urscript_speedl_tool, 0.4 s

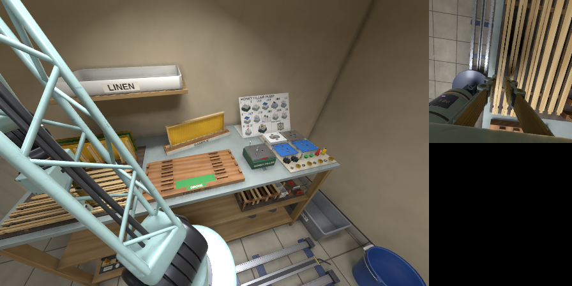R -519 551 318, 1 100 1, -26 -1 97, 25. Base. Head -106 37. Camera 629, 0 60 80, 100 0 0

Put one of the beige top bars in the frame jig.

speedl(in_tool([0.003, -0.004, 0.017, 0.00, 0.00, 0.00]), a=5)
rq_move(218)
set_base([0.000, 0.000, 0.000])
set_head([0.00, 0.00])
